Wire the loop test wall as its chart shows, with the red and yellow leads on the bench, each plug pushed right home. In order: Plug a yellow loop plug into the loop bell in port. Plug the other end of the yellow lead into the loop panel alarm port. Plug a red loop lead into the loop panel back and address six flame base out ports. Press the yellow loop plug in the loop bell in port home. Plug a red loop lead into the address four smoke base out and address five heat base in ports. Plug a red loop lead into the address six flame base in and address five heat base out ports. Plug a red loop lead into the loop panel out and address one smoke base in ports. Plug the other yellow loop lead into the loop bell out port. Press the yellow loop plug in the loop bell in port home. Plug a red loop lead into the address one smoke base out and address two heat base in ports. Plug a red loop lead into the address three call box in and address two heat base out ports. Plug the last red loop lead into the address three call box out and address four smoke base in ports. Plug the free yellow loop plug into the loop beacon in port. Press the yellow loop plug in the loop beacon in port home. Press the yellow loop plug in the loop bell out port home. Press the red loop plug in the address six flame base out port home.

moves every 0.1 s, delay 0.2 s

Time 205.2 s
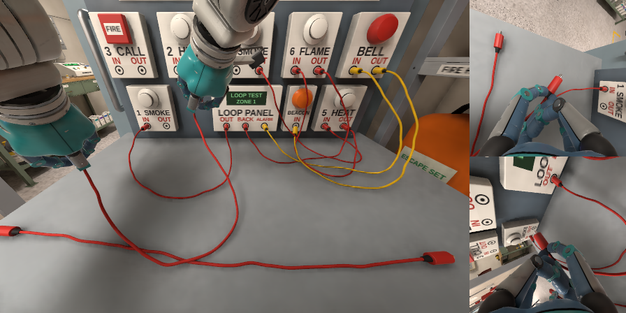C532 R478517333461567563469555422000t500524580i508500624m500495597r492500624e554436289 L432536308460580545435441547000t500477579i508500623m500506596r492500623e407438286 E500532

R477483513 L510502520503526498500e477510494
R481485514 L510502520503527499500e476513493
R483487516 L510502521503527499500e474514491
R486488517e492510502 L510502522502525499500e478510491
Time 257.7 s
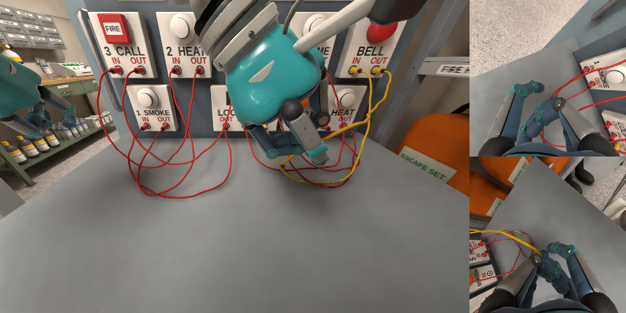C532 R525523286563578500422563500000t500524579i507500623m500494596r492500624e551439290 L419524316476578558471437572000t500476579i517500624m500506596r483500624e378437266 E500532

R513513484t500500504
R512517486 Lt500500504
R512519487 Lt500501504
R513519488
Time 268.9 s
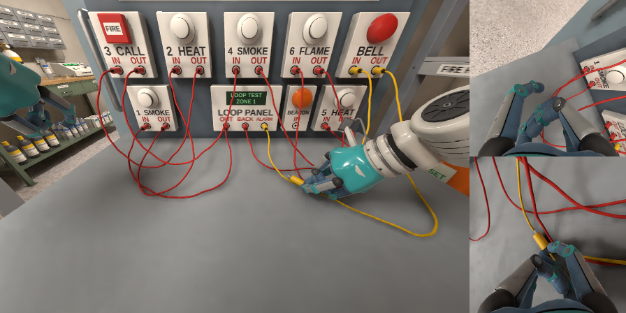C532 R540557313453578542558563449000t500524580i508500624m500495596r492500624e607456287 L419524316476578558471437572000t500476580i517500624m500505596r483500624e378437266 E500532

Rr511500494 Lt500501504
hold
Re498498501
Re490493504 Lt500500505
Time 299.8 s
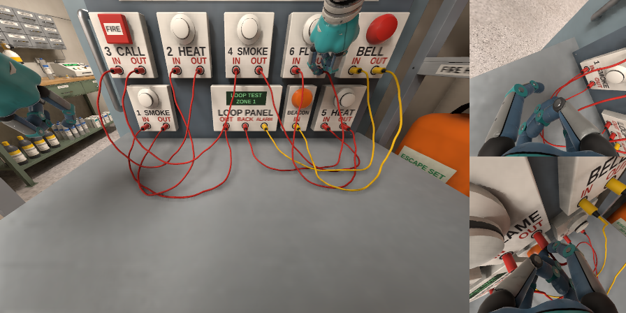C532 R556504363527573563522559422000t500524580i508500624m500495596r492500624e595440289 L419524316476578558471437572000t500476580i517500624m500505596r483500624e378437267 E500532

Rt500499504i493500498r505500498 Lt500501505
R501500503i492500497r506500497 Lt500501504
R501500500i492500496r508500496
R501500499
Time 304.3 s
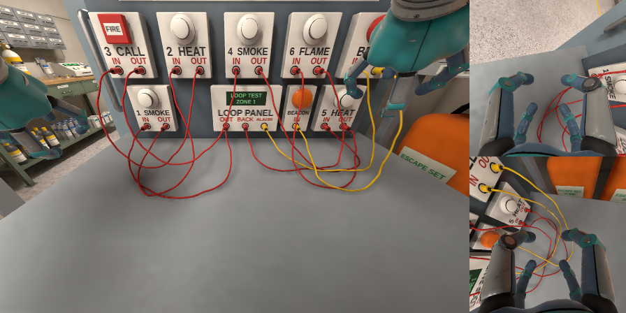C532 R564513313549573547464566434062t500463624i539500624m500538624r462500624e600438285 L422528309461578549452437561062t500538623i539500623m500463623r461500623e388441278 E500532

R519526472504523507500 L509509482500478500500t500501500
R516521476503519506500e509515500 L507507485500482500500
R512515482503514504500 L505505489500487500500
R508509487502509502500 L503503493500492500500
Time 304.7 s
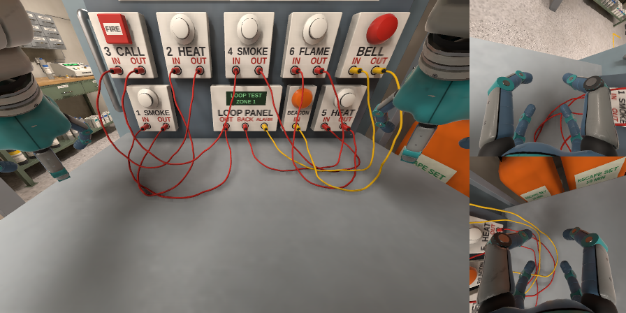C532 R572525301555576533438564456066t500460623i540500624m500540624r461500623e604447286 L425533301447578534435437542065t500539623i539500624m500461623r461500623e397447286 E500532

R504504493501505501500 L501501496500496500500
hold
hold
hold
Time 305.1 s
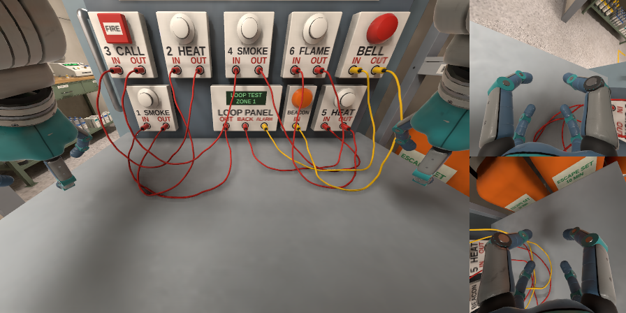C532 R575529296557577529431563465066t500460623i540500624m500540624r461500623e606449286 L426534299443577528431437534065t500540623i539500624m500461623r461500623e399448287 E500532

E500492
E500468
E500436
E500412
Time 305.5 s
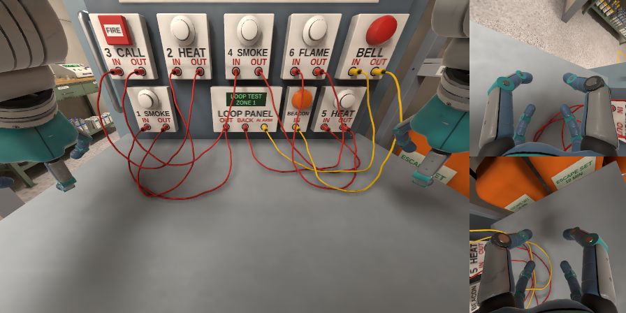C530 R575530296557577529431563465066t500460623i540500624m500540624r461500623e606449286 L426535299443578528431437535065t500540623i539500624m500461623r461500623e399449287 E500530

E500407
E500426
hold
hold
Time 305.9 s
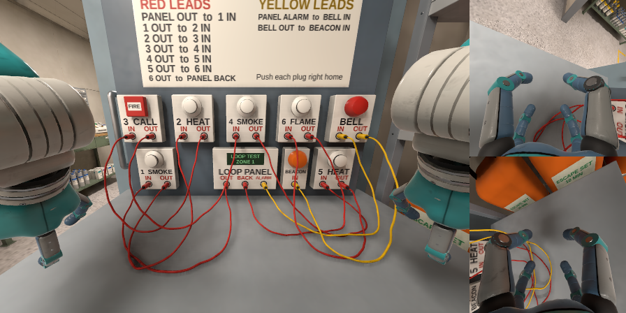C509 R575539296557577529431563465066t500460623i540500624m500540624r461500623e606458285 L426544298443578528431437534065t500540623i539500624m500461623r461500623e399458286 E500509

hold
hold
hold
hold
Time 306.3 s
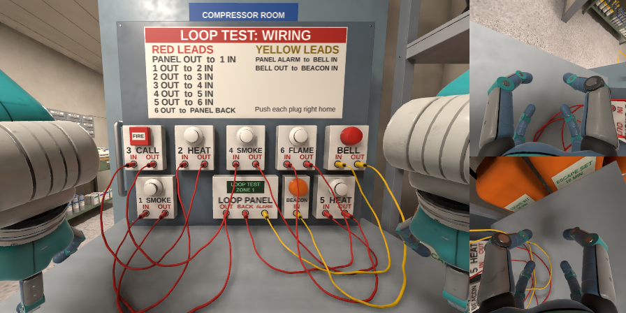C505 R575540296557577529431563465066t500460623i540500624m500540624r461500623e606460286 L426545298443578528431437534065t500540623i539500624m500461623r461500623e399459286 E500505

hold
hold
hold
hold
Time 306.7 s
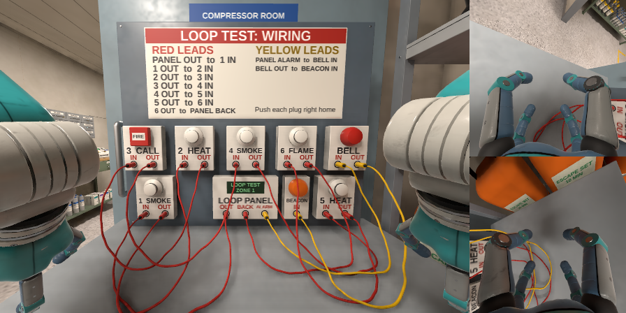C505 R575540296557577529431563465066t500460623i540500624m500540624r461500623e606460286 L426545298443578528431437534065t500540623i539500624m500461623r461500623e399459286 E500505

hold
hold
hold
hold
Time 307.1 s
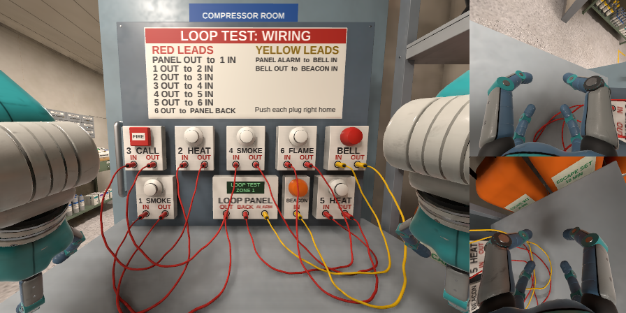C505 R575540296557577529431563465066t500460623i540500624m500540624r461500623e606460286 L426545298443578528431437534065t500540623i539500624m500461623r461500623e399459286 E500505

done
